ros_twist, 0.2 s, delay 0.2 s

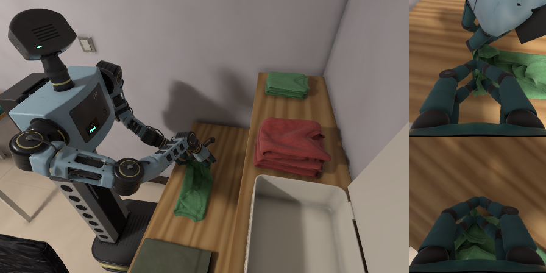R 532 118 84, 40 27 -88, 56 -83 0, 0, tips 19 -2 131, 19 7 132, -19 2 131, -19 -14 130. L 430 122 88, 81 2 -59, 3 -100 0, 0, tips 18 3 132, 19 -6 134, -19 -5 131, -19 13 130. Base. Camera 661 -608 921, -15 72 -67, 99 16 -5

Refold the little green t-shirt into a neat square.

right_twist: {linear: {x: 0.003, y: -0.082, z: 0.029}, angular: {x: 0.04, y: 0.02, z: 0.12}}
right_gripper: {position: 0.000}
right_thumb: {thumb_x: 0.000, thumb_y: 0.000, thumb_z: 0.000}
right_index: {index_x: 0.000, index_y: 0.000, index_z: 0.000}
right_middle: {middle_x: 0.000, middle_y: 0.000, middle_z: 0.000}
right_ring: {ring_x: 0.000, ring_y: 0.000, ring_z: 0.000}
left_twist: {linear: {x: 0.004, y: -0.085, z: 0.028}, angular: {x: 0.03, y: 0.07, z: -0.16}}
left_gripper: {position: 0.000}
left_thumb: {thumb_x: 0.000, thumb_y: 0.000, thumb_z: 0.000}
left_index: {index_x: 0.000, index_y: 0.000, index_z: 0.000}
left_middle: {middle_x: 0.000, middle_y: 0.000, middle_z: 0.000}
left_ring: {ring_x: 0.000, ring_y: 0.000, ring_z: 0.000}
cmd_vel: {linear: {x: 0.000, y: 0.000}, angular: {z: 0.00}}
